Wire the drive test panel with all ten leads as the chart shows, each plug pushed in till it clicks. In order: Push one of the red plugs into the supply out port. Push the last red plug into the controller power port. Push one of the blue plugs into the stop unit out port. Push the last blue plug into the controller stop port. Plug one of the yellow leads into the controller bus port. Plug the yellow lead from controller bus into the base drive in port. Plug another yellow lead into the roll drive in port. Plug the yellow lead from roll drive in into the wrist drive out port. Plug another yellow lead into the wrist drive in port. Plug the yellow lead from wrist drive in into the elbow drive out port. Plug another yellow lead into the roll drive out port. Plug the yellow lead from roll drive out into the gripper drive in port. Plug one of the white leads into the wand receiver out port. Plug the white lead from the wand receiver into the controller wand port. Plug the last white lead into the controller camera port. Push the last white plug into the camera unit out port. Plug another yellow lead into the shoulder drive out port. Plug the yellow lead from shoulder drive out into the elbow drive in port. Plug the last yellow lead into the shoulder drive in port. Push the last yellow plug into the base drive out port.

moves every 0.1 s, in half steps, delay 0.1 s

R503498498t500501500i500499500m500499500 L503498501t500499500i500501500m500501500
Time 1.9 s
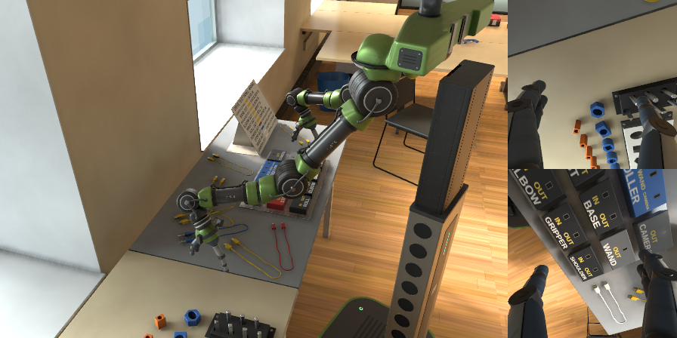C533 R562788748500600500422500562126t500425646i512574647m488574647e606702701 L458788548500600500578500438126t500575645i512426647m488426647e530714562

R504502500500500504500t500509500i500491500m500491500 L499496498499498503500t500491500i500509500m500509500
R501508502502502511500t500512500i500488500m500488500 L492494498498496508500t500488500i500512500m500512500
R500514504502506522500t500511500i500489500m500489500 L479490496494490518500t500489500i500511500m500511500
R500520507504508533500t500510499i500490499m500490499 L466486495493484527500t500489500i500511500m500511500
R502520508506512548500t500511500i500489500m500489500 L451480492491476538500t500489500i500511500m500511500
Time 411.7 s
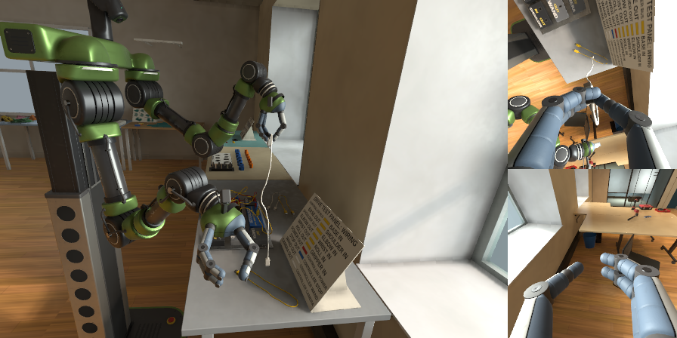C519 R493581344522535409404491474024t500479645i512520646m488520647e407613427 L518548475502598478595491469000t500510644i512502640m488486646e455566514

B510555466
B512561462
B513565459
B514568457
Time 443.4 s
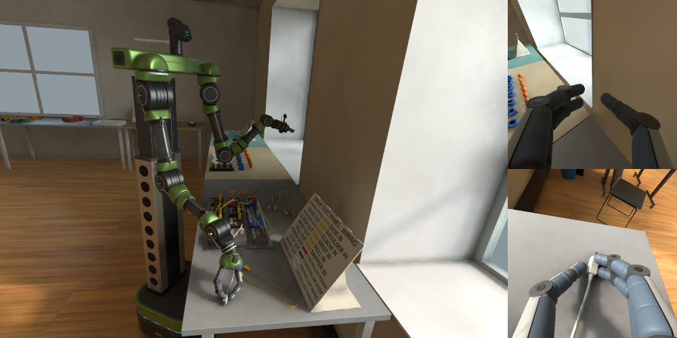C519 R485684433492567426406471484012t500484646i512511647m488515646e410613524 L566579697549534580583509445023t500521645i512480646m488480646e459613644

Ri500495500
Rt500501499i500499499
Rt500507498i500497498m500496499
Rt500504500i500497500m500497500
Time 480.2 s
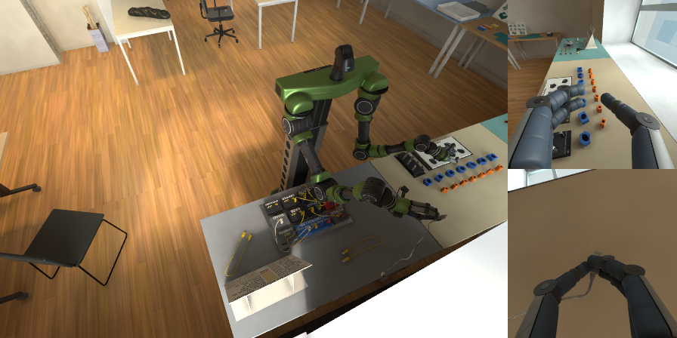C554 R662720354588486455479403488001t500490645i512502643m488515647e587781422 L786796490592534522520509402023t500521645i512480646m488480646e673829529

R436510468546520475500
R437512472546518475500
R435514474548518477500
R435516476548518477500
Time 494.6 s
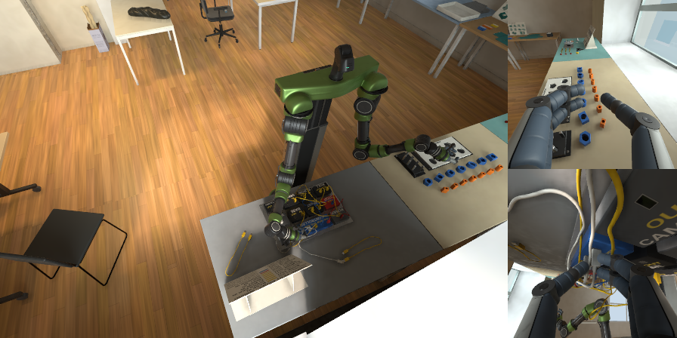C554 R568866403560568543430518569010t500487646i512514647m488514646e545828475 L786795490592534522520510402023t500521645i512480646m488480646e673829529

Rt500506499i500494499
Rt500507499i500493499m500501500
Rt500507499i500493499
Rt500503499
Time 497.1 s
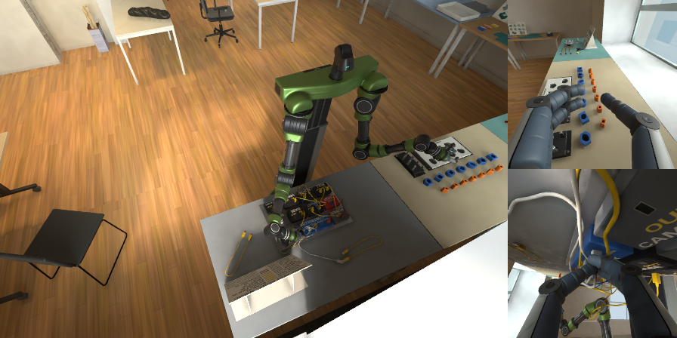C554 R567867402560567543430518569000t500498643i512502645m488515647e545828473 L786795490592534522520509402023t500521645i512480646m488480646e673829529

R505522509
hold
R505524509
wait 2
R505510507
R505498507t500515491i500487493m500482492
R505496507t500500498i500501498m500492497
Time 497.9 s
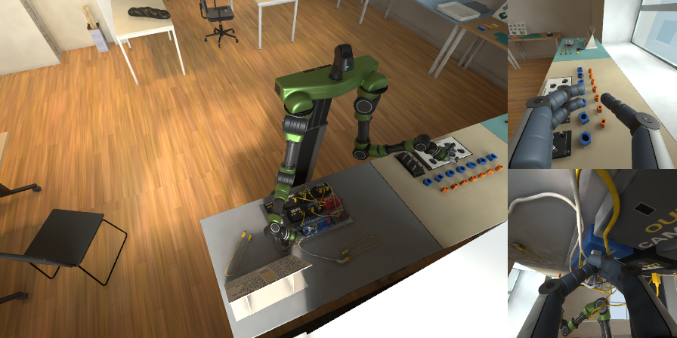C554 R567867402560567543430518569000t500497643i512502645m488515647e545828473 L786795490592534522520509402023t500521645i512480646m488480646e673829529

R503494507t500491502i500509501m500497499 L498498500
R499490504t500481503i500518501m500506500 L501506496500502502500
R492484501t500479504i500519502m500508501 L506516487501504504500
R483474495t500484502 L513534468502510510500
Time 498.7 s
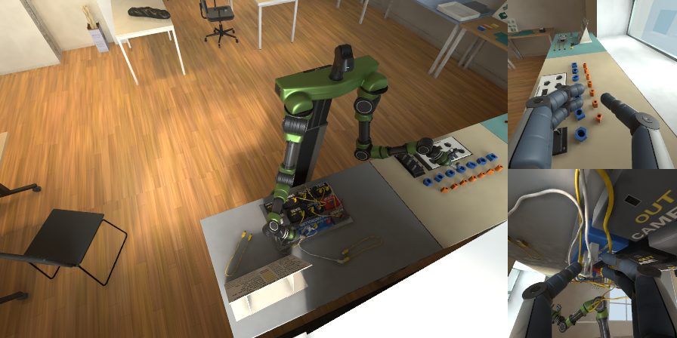C554 R564861402560568542430518569027t500477645i512522646m488520647e544828473 L789802483590540517513513402023t500521645i512480646m488480646e676828527

R476388496495518509500 L530590407512524526500
R480378499492522515500 L530590405512524526500
R478376499489522521500 L530590405512524526500
R469386491483516530500 L531590404512524526500
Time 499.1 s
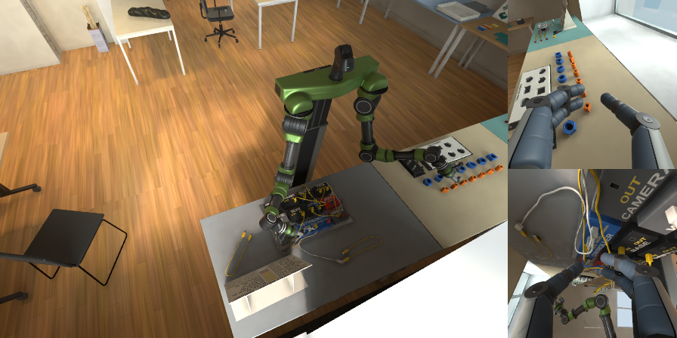C554 R560846400560572535436517575024t500479646i512520647m488520647e543828473 L793816468586551509498521402023t500521645i512480646m488480646e682825522

R456402483478510539500 L530590405512524526500
R441420475470502548500 L527584413513522524500
R430434469467496556500 L524574423513518522500
R422442466465494559500 L517556440509514518500
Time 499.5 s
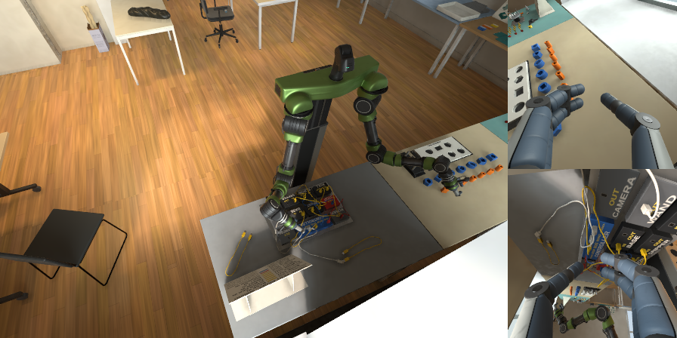C554 R554830397547586522438514577024t500479646i512520647m488520647e542827470 L798831453578562503483526405023t500521645i512480646m488480646e690820514

R418446465462492561500 L513538457506510511500
R418448467462494561500 L506522477503506507500
R418448467462496561500
R418450467462498561500
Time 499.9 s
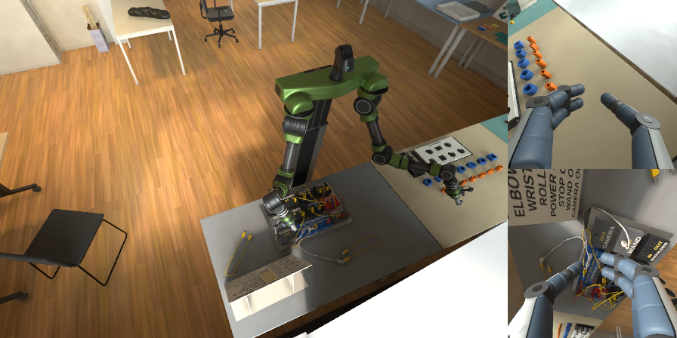C554 R541821391516599505432508573024t500479646i512520647m488520647e540824463 L801839444574568501475529408023t500521645i512480646m488480646e696816509

R418452465460500561500
R420454466460500561500
R420456466460502561500
R420456468458504560500
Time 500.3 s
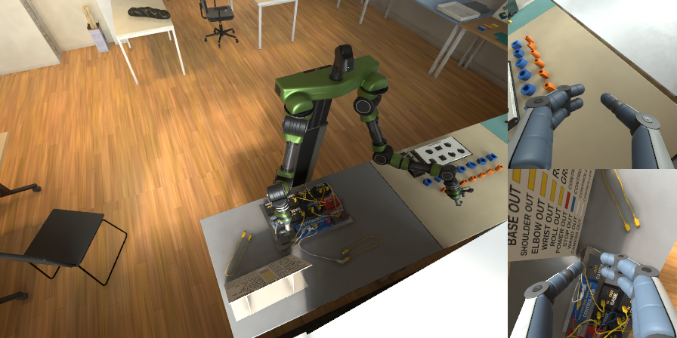C554 R527814385484597484430500572024t500479646i512520647m488520647e541824462 L801840444573568501474529408023t500521645i512480646m488480646e696815509

R420456468458504560500
R420458468458506560500
R418458467459508558500
R418460465457510558500
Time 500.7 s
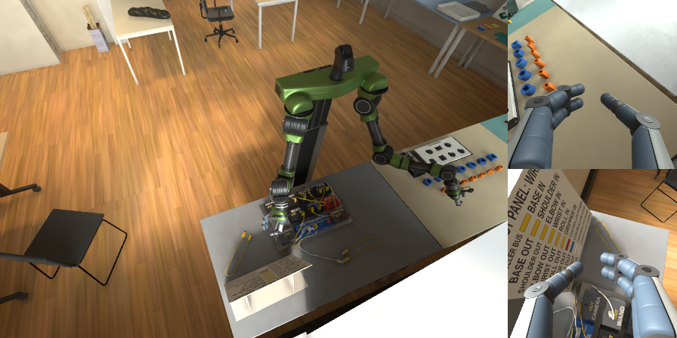C554 R514807379454582465433494574024t500479646i512520647m488520647e543826466 L801840444573568501474529408023t500521645i512480646m488480646e696815509

R418460465457510556500
R426466469460510553500
R433468474465510547500
R448476480472510536500
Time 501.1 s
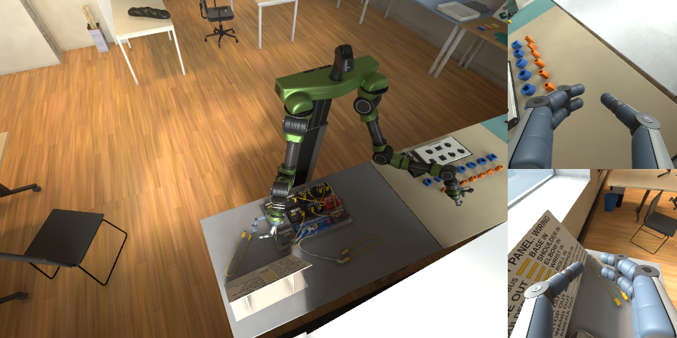C554 R501800373431555453439492579024t500479646i512520647m488520647e545828473 L801840444573568501474529408023t500521645i512480646m488480646e696815509

R464484486480508527500
R479490493487504516500
hold
hold
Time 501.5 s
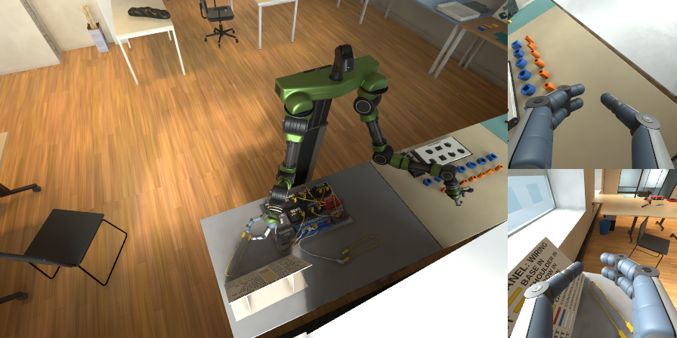C554 R494796370421536450444492583024t500479646i512520647m488520647e546829477 L801840444573568501474529408023t500521645i512480646m488480646e696815509

hold
R498500502
hold
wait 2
B500498500
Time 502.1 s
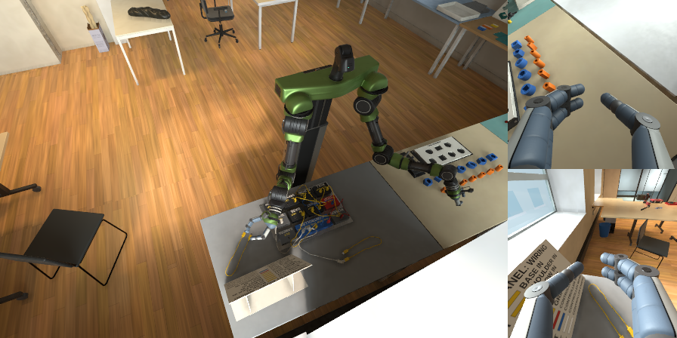C554 R494796370420534450444492583024t500479646i512520647m488520647e546829478 L801840444573568501474529408023t500521645i512480646m488480646e696815509

B499494499
B499487497
B498479494
B498471493
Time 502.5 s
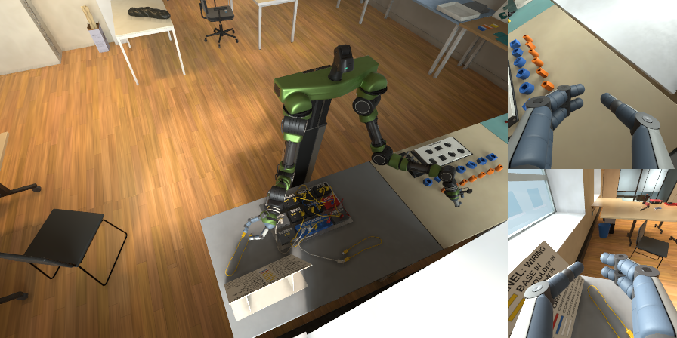C554 R491796369420534450445492583024t500479646i512520647m488520647e543829477 L798840442573568501474529408023t500521645i512480646m488480646e694815508

B497465491
B496458490
B495452488
B494447487
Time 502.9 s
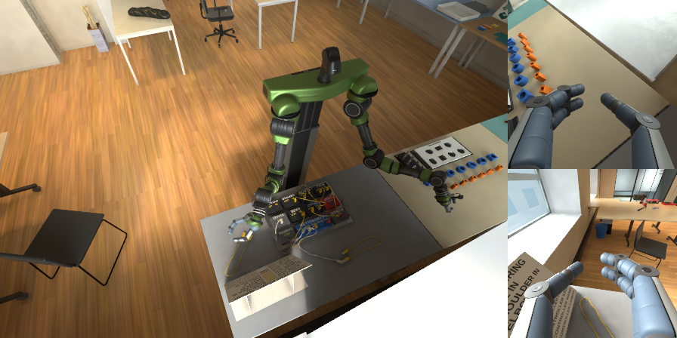C554 R470796367419534453447492585024t500479646i512520647m488520647e529829474 L780840432573568499471529409023t500521645i512480646m488480646e680815501

B494442486
B494437485
B494433483
B493430482
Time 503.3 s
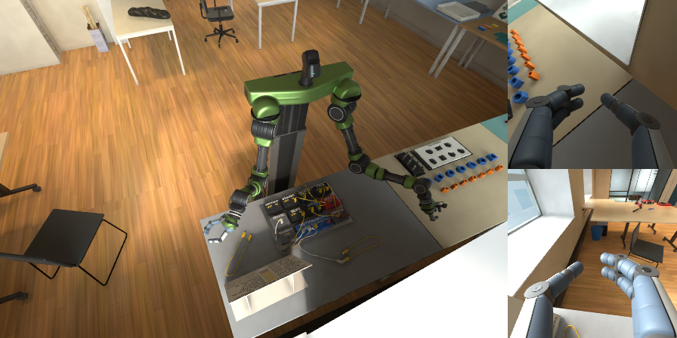C554 R440796366417534456451492587024t500479646i512520647m488520647e503829470 L752840417573568496468529410023t500521645i512480646m488480646e655815491

B492428482
B492426482
B492425481
B492424481
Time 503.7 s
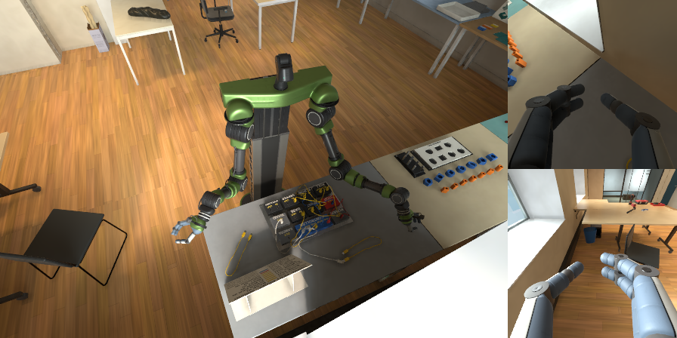C554 R402796366415534460455492589024t500479646i512520647m488520647e471829467 L716840401573568492463529412023t500521645i512480646m488480646e624815480

B492424481
B492425482
B493427482
B493430483
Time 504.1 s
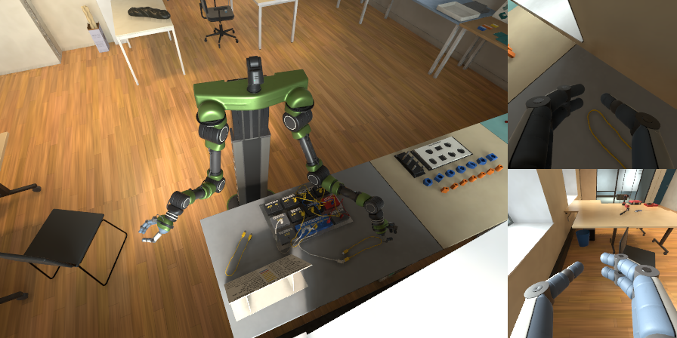C554 R362796368413534465460492591024t500479646i512520647m488520647e437829465 L678839386572568488458529414023t500521645i512480646m488480646e591815470

B493433483
B493437484
B494441485
B495446487
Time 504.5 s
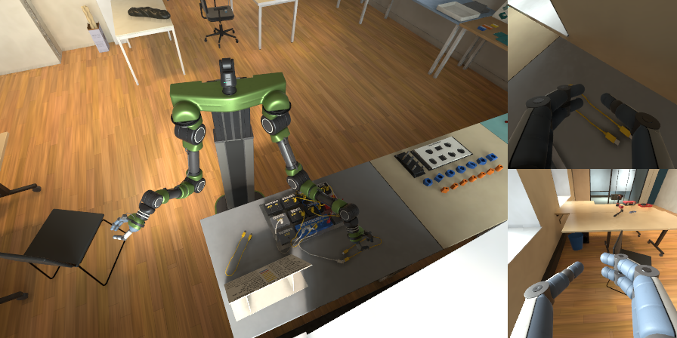C554 R328796371411534469465492593024t500479646i512520647m488520647e407829465 L644839374572568485454529416023t500521645i512480646m488480646e560815462

B495452488
B496458490
B497464491
B498471493
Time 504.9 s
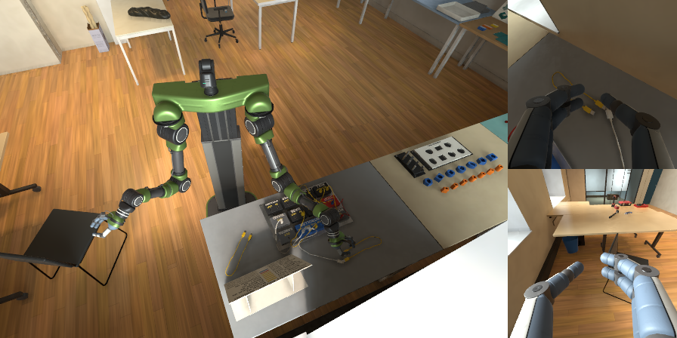C554 R304797374410534472468492594024t500479646i512520647m488520647e385829465 L620839367571568482452529418023t500521645i512480646m488480646e538815457

B498478494
B498485496
hold
hold
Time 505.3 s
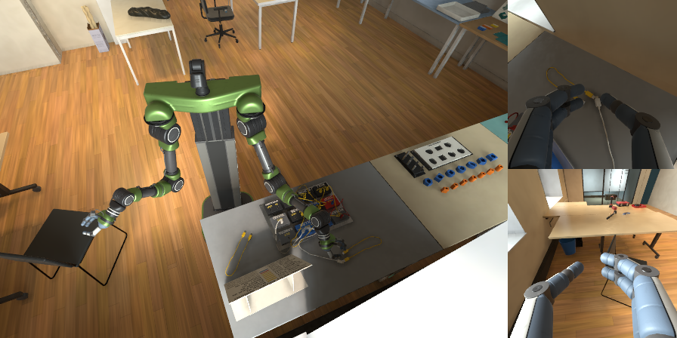C554 R293797376410534474469492595024t500479646i512520647m488520647e374829466 L609839364571568481450529418023t500521645i512480646m488480646e527815455

hold
hold
hold
hold
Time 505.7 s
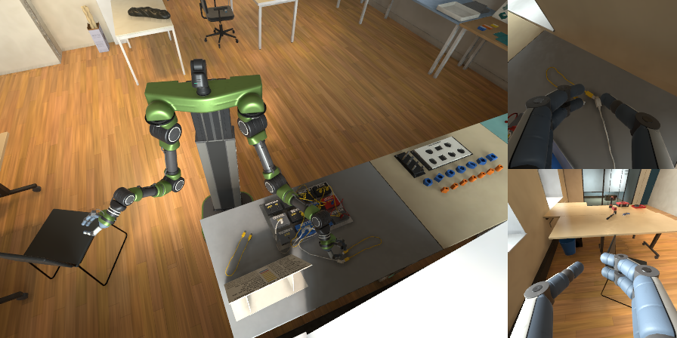C554 R295796376410534474469492595024t500479646i512520647m488520647e374829466 L610840364571568481450529418023t500521645i512480646m488480646e527815455

L498506502
L504520503
L512546502
L516566500
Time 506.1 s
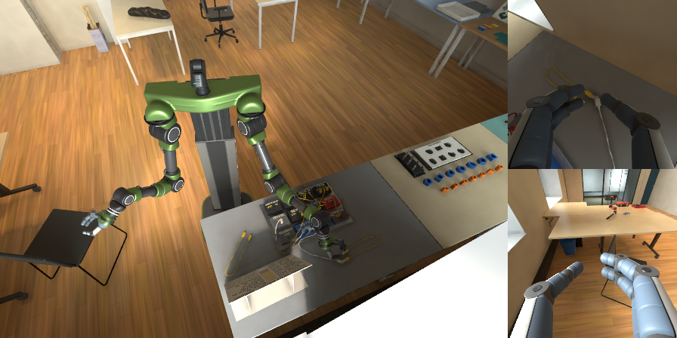C554 R294796377410534474469492595024t500479646i512520647m488520647e374829466 L610841364571568481450529418023t500521645i512480646m488480646e527815455

L520588499
L520600499500502500500
L518602501
L514592502
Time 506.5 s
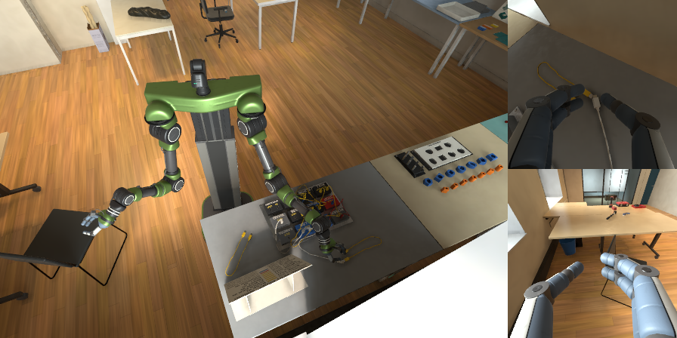C554 R294796376410534474469492595024t500479646i512520647m488520647e374829466 L613855363571568481450529419023t500521645i512480646m488480646e528815456

L508572503
L504550503
L502526502
hold
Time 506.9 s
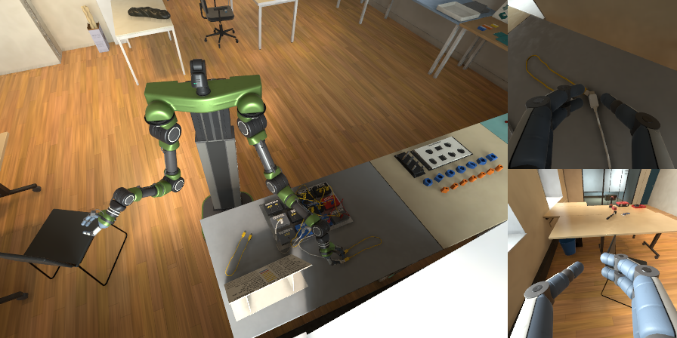C554 R294796376410534474469492595024t500479646i512520647m488520647e374829466 L615867364571568481450529419023t500521645i512480646m488480646e529814455

L500502502
hold
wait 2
L503506505
L507518505500500502500
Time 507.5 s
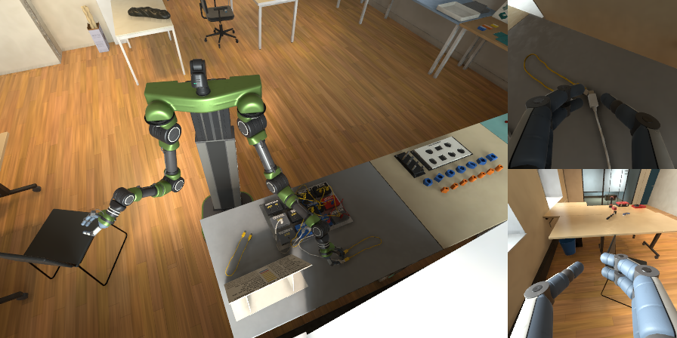C554 R294796376410534474469492595024t500479646i512520647m488520647e374829466 L615868364571568481449529419023t500521645i512480646m488480646e530814455

L511534508501500504500
L515548510501500506500
L511552510501500506500
L509550509t500498500i500502500m500503500
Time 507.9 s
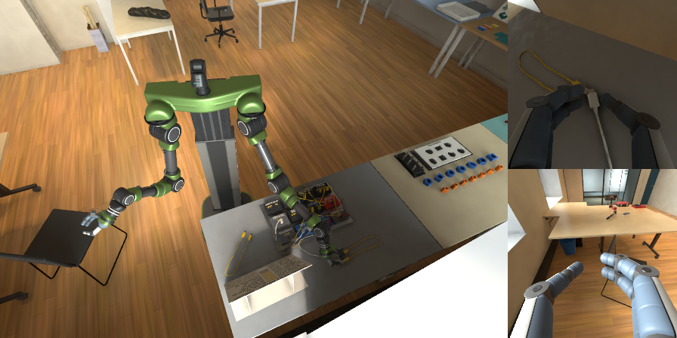C554 R294796376410534474469492595024t500479646i512520647m488520647e374829466 L617873364569570481449529419023t500521645i512480646m488480646e531812454

L503538505t500496499
L499528504t500497500i500503500
L500516502t500498500i500501500
Lt500494498i500505499m500505499
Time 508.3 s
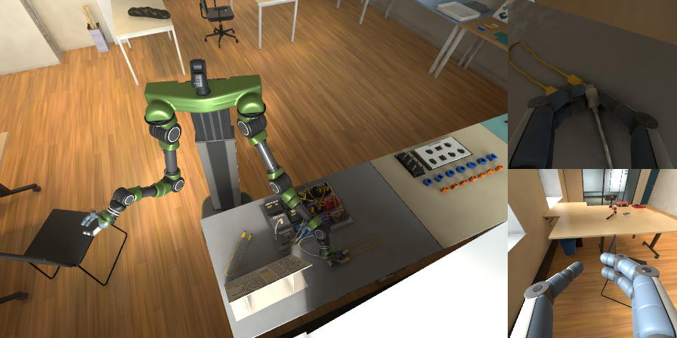C554 R294796376410534474469492595024t500479646i512520647m488520647e374829466 L618880365568571481449528419018t500518645i512483646m488483646e534810452

L500502502t500488495i500509497m500510497
Lt500486494i500511496m500511496
Lt500502501i500499500m500501500
Lt500499500i500498501m500506498
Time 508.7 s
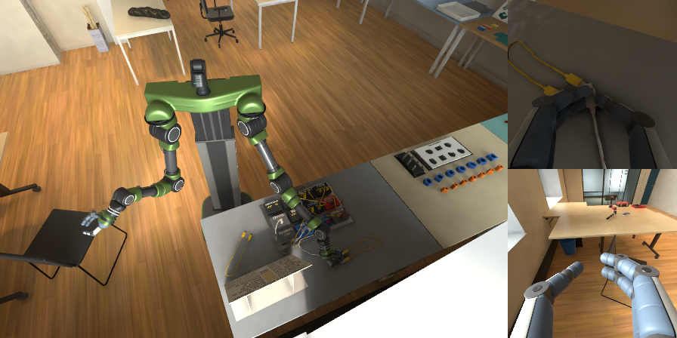C554 R294796376410534474469492595024t500479646i512520647m488520647e374829466 L618880365568571481449528419006t500511642i512491644m488485646e534810452

Lt500494498i500500501m500511496
Lt500490496i500507498
Lt500490496i500508497
Lm500511496
